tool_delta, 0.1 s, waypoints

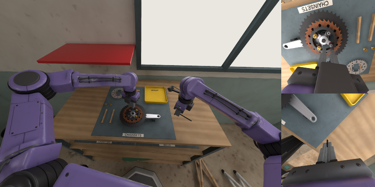R 217 474 301, 0 100 0, 64 0 77, 4. L -58 494 370, -1 100 0, -91 -1 42, 16. Base. Head 13 46. Camera 598, 0 72 70, 100 0 0

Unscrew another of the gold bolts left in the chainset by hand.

R500500501500500502496 L502468505501500585500 B499500500 E496501
